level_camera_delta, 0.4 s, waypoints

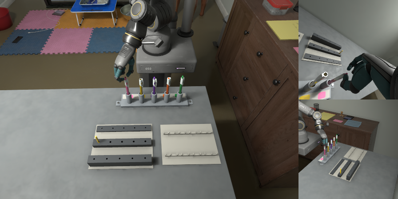R -93 456 453, -7 99 -8, -63 -10 -77, 7, tips 14 25 91, 15 53 92, 6 36 62. Base. Camera 602, -1 79 62, 100 2 0

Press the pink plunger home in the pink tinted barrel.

R500504501500500500501t500500500i500500499m500500501 B500500500
